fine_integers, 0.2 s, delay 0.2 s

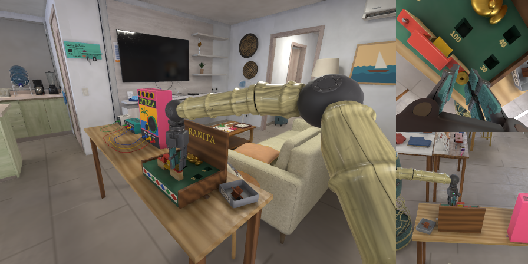R 839 -52 71, -1 0 -100, -50 -87 0, 24. Base. Camera 142 -16 433, 94 -16 -30, -17 -99 0
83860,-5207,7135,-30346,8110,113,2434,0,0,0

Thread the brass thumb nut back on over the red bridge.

83880,-5233,7102,-23895,20465,75,2007,-4,0,1
